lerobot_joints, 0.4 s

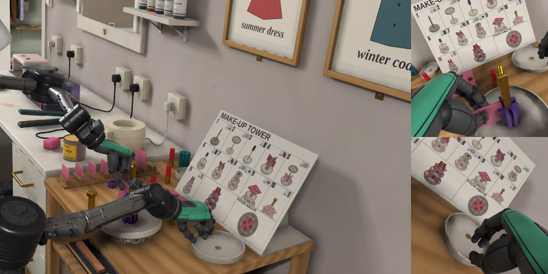R joints 60 62 -59 101 -144 35 -139, 646 -255 796, 34 7 -94, 91 20 35, 12, tips 15 34 124, 24 61 126, 7 61 126, -10 40 66, -22 39 59. L joints 92 26 -88 116 36 -83 111, 505 -57 854, 13 -32 -94, -97 -22 -5, 0, tips 15 -38 124, 24 -52 125, 7 -53 125, -10 -42 56, -22 -41 51. Torso joints 167. Base. Camera 171 -1254 1432, 40 86 -32, 92 -38 11
{"right_j1.pos": 60.0, "right_j2.pos": 61.6, "right_j3.pos": -59.2, "right_j4.pos": 100.7, "right_j5.pos": -144.2, "right_j6.pos": 34.9, "right_j7.pos": -138.8, "right_grip.pos": 13, "right_thumb_x.pos": 15.4, "right_thumb_y.pos": 33.6, "right_thumb_z.pos": 124.3, "right_index_x.pos": 23.6, "right_index_y.pos": 60.8, "right_index_z.pos": 125.7, "right_middle_x.pos": 6.5, "right_middle_y.pos": 60.6, "right_middle_z.pos": 125.5, "right_ring_x.pos": -10.0, "right_ring_y.pos": 40.1, "right_ring_z.pos": 66.0, "right_little_x.pos": -21.6, "right_little_y.pos": 39.0, "right_little_z.pos": 59.3, "left_j1.pos": 91.9, "left_j2.pos": 26.4, "left_j3.pos": -88.5, "left_j4.pos": 116.1, "left_j5.pos": 36.0, "left_j6.pos": -83.4, "left_j7.pos": 110.7, "left_grip.pos": 0, "left_thumb_x.pos": 15.2, "left_thumb_y.pos": -38.5, "left_thumb_z.pos": 123.6, "left_index_x.pos": 23.8, "left_index_y.pos": -52.2, "left_index_z.pos": 125.4, "left_middle_x.pos": 7.1, "left_middle_y.pos": -52.7, "left_middle_z.pos": 125.0, "left_ring_x.pos": -9.9, "left_ring_y.pos": -42.3, "left_ring_z.pos": 56.2, "left_little_x.pos": -21.7, "left_little_y.pos": -41.4, "left_little_z.pos": 50.7, "t1.pos": 167.3, "forward.pos": 0.0, "left.pos": 0.0, "turn_left.pos": 0.0}

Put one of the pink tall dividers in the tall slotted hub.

{"right_j1.pos": 60.1, "right_j2.pos": 61.7, "right_j3.pos": -59.1, "right_j4.pos": 100.9, "right_j5.pos": -144.1, "right_j6.pos": 35.0, "right_j7.pos": -138.8, "right_grip.pos": 14, "right_thumb_x.pos": 15.4, "right_thumb_y.pos": 32.7, "right_thumb_z.pos": 124.6, "right_index_x.pos": 23.6, "right_index_y.pos": 61.2, "right_index_z.pos": 125.9, "right_middle_x.pos": 6.6, "right_middle_y.pos": 61.1, "right_middle_z.pos": 125.7, "right_ring_x.pos": -10.0, "right_ring_y.pos": 40.1, "right_ring_z.pos": 66.4, "right_little_x.pos": -21.4, "right_little_y.pos": 39.6, "right_little_z.pos": 59.2, "left_j1.pos": 90.6, "left_j2.pos": 26.3, "left_j3.pos": -90.2, "left_j4.pos": 115.5, "left_j5.pos": 33.7, "left_j6.pos": -82.1, "left_j7.pos": 111.8, "left_grip.pos": 0, "left_thumb_x.pos": 16.3, "left_thumb_y.pos": -53.4, "left_thumb_z.pos": 117.8, "left_index_x.pos": 22.0, "left_index_y.pos": -44.8, "left_index_z.pos": 122.7, "left_middle_x.pos": 5.9, "left_middle_y.pos": -44.9, "left_middle_z.pos": 121.1, "left_ring_x.pos": -10.0, "left_ring_y.pos": -42.5, "left_ring_z.pos": 56.1, "left_little_x.pos": -20.9, "left_little_y.pos": -40.6, "left_little_z.pos": 51.1, "t1.pos": 166.4, "forward.pos": 0.0, "left.pos": 0.0, "turn_left.pos": 0.0}
